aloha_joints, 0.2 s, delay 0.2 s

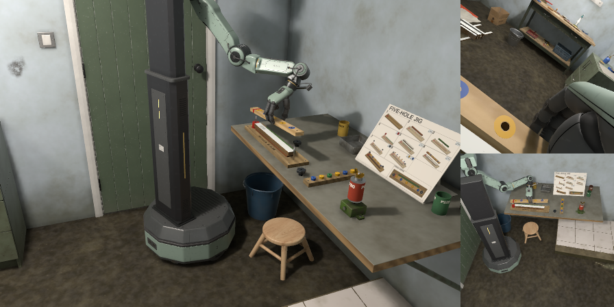R joints 71 35 55 -33 -112 124, 142 -553 150, -4 -2 -100, -93 36 3, 38, tips 19 27 148, 30 84 150, 8 84 150, -13 51 68. Torso joints 828. Base. Camera -1307 -1752 854, 62 66 -43, 73 -68 2
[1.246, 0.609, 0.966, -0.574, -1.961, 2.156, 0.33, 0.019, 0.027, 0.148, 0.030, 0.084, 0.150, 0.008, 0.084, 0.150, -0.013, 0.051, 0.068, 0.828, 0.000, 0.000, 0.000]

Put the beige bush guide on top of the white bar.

[1.251, 0.631, 0.852, -0.551, -1.897, 2.215, 0.20, 0.022, 0.059, 0.138, 0.029, 0.068, 0.146, 0.007, 0.068, 0.144, -0.013, 0.051, 0.068, 0.828, 0.000, 0.000, 0.000]
